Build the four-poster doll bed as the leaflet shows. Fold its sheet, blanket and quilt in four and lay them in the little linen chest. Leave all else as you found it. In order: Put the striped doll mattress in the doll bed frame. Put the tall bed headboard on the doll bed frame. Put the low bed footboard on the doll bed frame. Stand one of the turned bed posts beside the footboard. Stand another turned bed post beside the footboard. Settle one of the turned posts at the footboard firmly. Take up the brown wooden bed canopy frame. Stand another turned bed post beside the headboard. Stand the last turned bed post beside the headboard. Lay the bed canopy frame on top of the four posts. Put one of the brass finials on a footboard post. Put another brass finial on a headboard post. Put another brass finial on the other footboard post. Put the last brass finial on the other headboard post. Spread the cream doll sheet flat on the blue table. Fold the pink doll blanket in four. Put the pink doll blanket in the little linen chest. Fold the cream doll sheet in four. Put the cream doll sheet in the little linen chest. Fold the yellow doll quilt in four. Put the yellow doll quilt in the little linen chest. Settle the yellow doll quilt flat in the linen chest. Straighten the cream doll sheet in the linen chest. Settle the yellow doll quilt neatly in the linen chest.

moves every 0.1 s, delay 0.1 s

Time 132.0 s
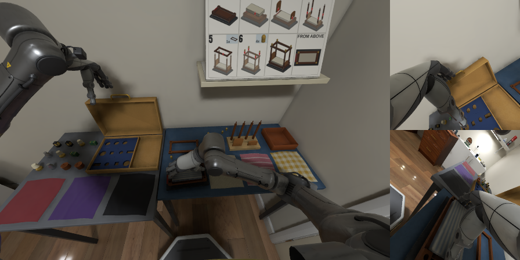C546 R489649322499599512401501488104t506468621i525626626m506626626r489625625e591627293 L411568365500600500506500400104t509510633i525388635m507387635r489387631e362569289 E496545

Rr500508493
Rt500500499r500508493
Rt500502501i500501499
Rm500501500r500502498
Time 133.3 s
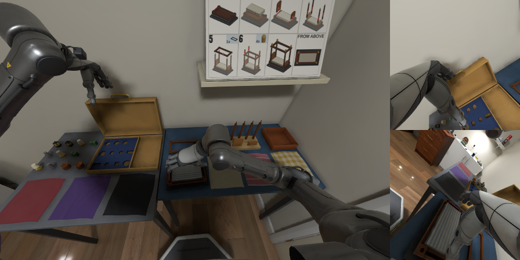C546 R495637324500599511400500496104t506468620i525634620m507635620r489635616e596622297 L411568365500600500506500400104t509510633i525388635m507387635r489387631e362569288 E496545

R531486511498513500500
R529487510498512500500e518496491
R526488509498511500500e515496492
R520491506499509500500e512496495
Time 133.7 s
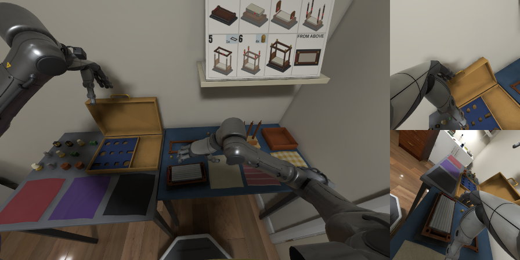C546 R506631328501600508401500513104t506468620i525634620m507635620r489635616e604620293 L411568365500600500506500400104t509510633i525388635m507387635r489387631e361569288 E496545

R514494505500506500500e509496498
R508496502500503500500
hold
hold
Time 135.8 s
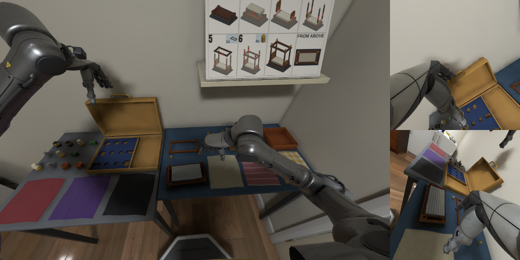C546 R518630334501600507407498538061t510497635i516601637m507547579r489544571e610620287 L411568365500600500506500400104t509510633i525388635m507387635r489387631e361569289 E496545

R516500508500511501500t500501499m500500501r500500501
R515500508500511501500t501503499i500500498
R515500508501510501500t500502500i499499498
R515500508501510501500t500506501i500502500m500500499r500500499
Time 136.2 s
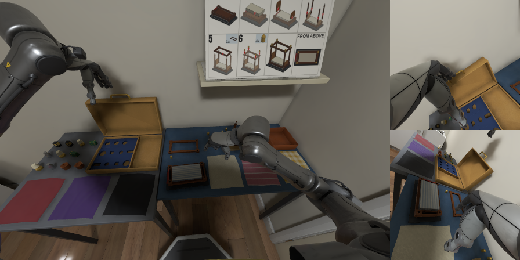C546 R525630338500600507414496551057t510500634i516600636m507547580r489543572e613621283 L411568365500600500506500400104t509510633i525388635m507387635r489387631e361569289 E496545

R515500507501511501500t500502500i500503499m501500500r501500500
R515500508501511501500t501504500i501498499m501500500r501500500
R516500508500510501500i500493499m500500501r500500501
R516500508500510501500t501504500i500492500m499500500r499500500
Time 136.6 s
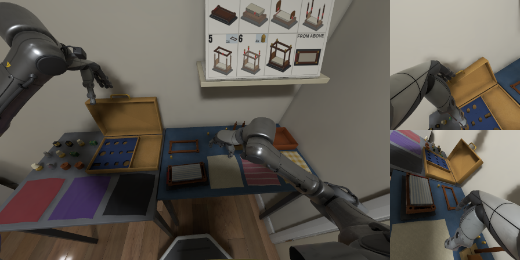C546 R531630341499600507423495563052t511505634i517599635m507547580r490543571e615622278 L411568365500600500506500400104t509510633i525388635m507387635r489387631e361569289 E496545

R515500508501511501500t501505500i500495500
R515501507501511501500i500496500e498506491
R515500508501510500500t501504500i500496500
R515500508500510500500t501504500i500495500
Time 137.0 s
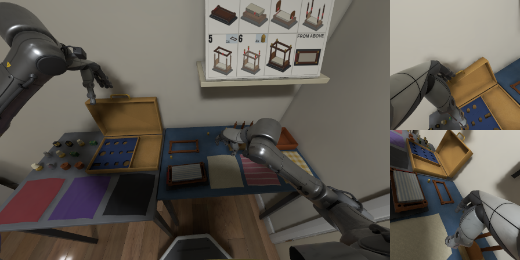C546 R537630345499600508433493574044t512510634i516592636m506547580r489543571e615624275 L411568365500600500506500400104t509510633i525388635m507387635r489387631e361569289 E496545

R515500508500511501500t501504500i500496500
R515500508500511501500t501503500i500496500
R515500507501511501500t501503500i500495500
R515500507501510501500t501506500i500495500
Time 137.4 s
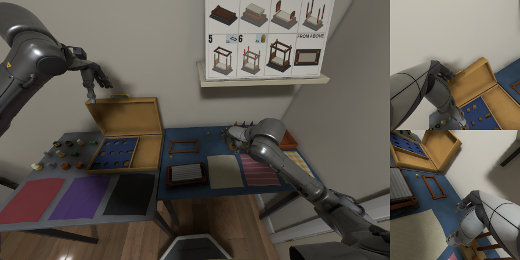C546 R543631348499600508445493583037t513514634i517587636m506547580r489543571e615625272 L411568365500600500506500400104t509510633i525388635m507387635r489387631e361569289 E496545

R515500508501510501500t501507500i500495500
R515500508500510501500t501508500i499495500
R515501508500511501500t500501500i500495500
R515500508501511501500t500501500i500494500
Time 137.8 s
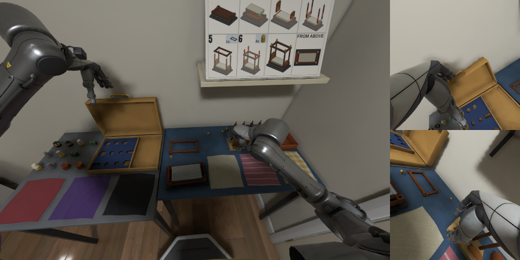C546 R549631352498600508458491591026t514522634i516581636m506547580r489543571e615626270 L411568365500600500506500400104t509510633i525388635m507387635r489387631e361569289 E496545

R514500508501511501500t500502500i500494500
R513500507500511501500i500494500
R512501507500511500500t501504500
R512501509501510500500t501504500i500495499
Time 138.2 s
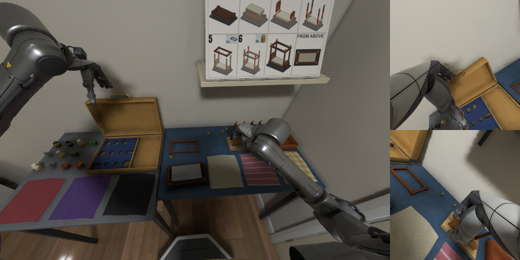C546 R555632355498600509473491596020t514524634i517574636m506547580r489543571e614628270 L411568365500600500506500400104t509510633i525388635m507387635r489387631e361569289 E496545

R511501510501509501500
R511501512501509501500t501504500i500497500
R511502516501508500500
R510503519501508499500t501503500i500498500
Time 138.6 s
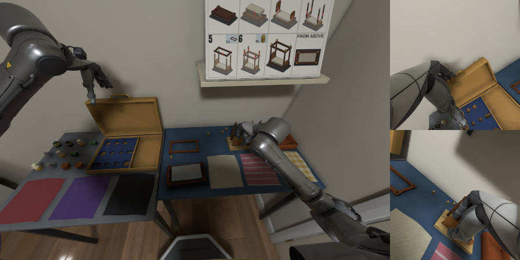C546 R559633361498599510485490598014t515528634i517571635m506547580r489543571e612629271 L411568365500600500506500400104t509510633i525388635m507387635r489387631e361569289 E496545

R508504520501508500500t501503500
R505505517501507500500t500501500i500498500
R503507512501504500500t500505499i500494499m500500499r500500498
R501507506501502500500t500501500i499500500m500500501r501500500
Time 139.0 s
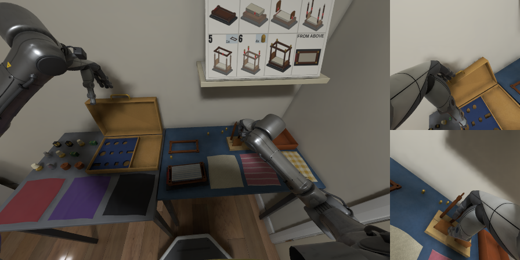C546 R562635368499599511494489599010t515531634i517567635m506547580r489543571e609629274 L411568365500600500506500400104t509510633i525388635m507387635r489387631e361569288 E496545

Rt500502500i500498500m501500500
Rt500499501i500503501m500500501r500500501
Ri500502500
hold
R500501500
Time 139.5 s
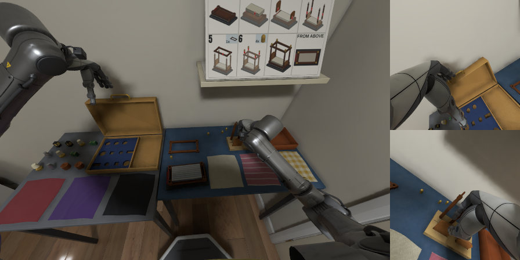C546 R562636369499599512495488599010t515532634i517569635m507547581r489543571e608630273 L411568365500600500506500400104t509510633i525388635m507387635r489387631e361569289 E496545

R500505501498501500500
R500508502t500501500i499500500
R500509502498501499500
R501509500t500502500
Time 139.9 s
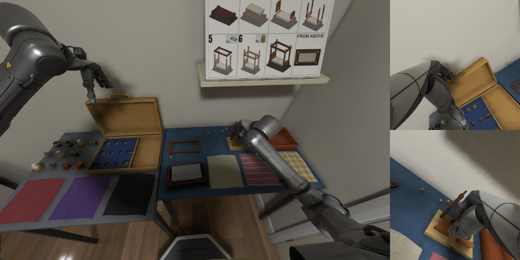C546 R562639369499600510496490599010t515532634i516569635m507547581r489543571e607630274 L411568365500600500506500400104t509510633i525388635m507387635r489387631e361569289 E496545

R500508499t501506499i501495499m500500498r500500499
R500506499t500501500i500499500m500500499r500500501
Rt500499500r500500501
R501500499m500500501
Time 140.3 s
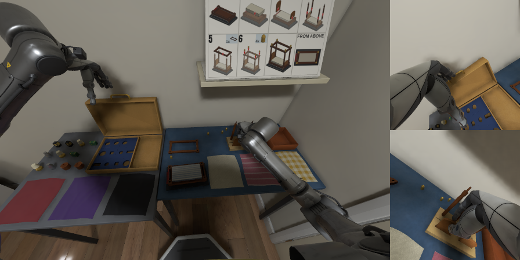C546 R561642369500600509496491600005t516535634i517567635m507547579r489543571e607631273 L411568365500600500506500400104t509510633i525388635m507387635r489387631e361569289 E496545

hold
hold
Rt500503500i500497500r500500499
Rt501505500i501496500
Rt501505500i501496500
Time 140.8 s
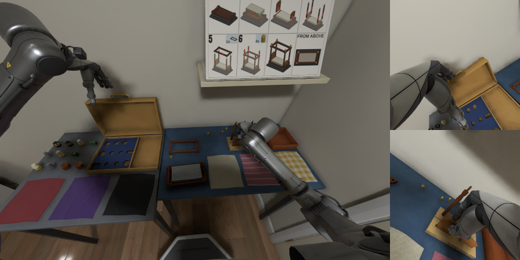C546 R562642369500600509496491600005t516535634i517566635m507547580r489543571e607631273 L411568365500600500506500400104t509510633i525388635m507387635r489387631e361569289 E496545

Rt501504500i501496500
Rt501504500i500496500
Rt501504500i500496500
Rt501504500i500496500
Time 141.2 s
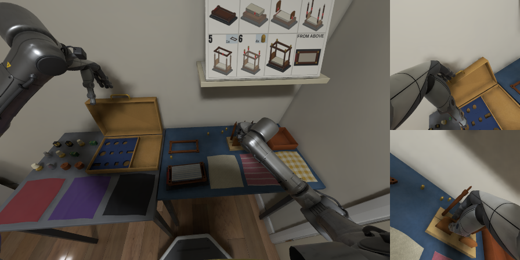C546 R562642369500600509496491600000t517540634i518561636m507547580r489543571e607631273 L411568365500600500506500400104t509510633i525388635m507387635r489387631e361569289 E496545

Rt500503499i500496499
Rt501510496i502489496m500500497r500500498
Rt501517493i503483492r500500497
Rt502519492i504482492m500500496r500500497
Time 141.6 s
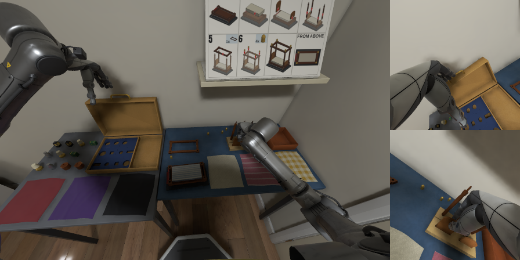C546 R562642369500600509496491600000t517542634i518559635m507547578r489543570e607631273 L411568365500600500506500400104t509510633i525388635m507387635r489387631e361569289 E496545

Rt502519492m500500497r500500497
Rt502518493i502482492m500500497r500500497
Rt501518494i498481492m500500497r500500497
Rt502518494m500500497r500501497
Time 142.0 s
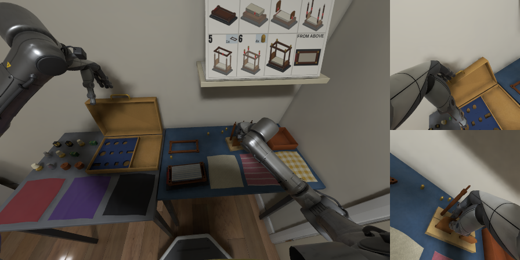C546 R562642369500600509496491600000t517543634i521559635m507547574r489544566e607631273 L411568365500600500506500400104t509510633i525388635m507387635r489387631e361569289 E496545

Rt502519493i502482493m500500497r500501497
Rt503520492i503483493m500500497r500501497
Rt502520492m500500497
Rt502520492m500501497r500501498
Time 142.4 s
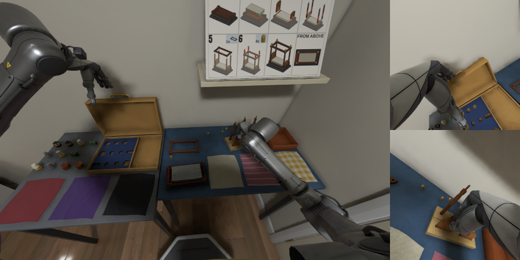C546 R562642369500600509496491600000t517542634i518558635m507547571r489545562e607631273 L411568365500600500506500400104t509510633i525388635m507387635r489387631e361569289 E496545

Rt502520492
Rt502520492r500502499
Rt502520492
Rt502520492
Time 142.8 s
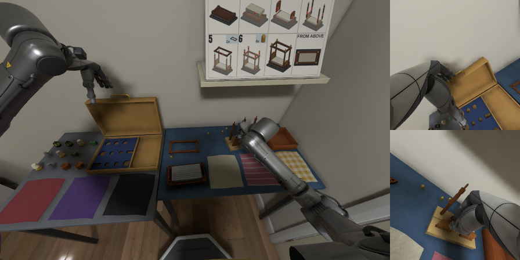C546 R562642369500600509496491600000t517542634i518558635m507548568r489546560e607631273 L411568365500600500506500400104t509510633i525388635m507387635r489387631e361569289 E496545

Rt502520492
Rt502520492
R500498499t502520492
R500494499t502520492
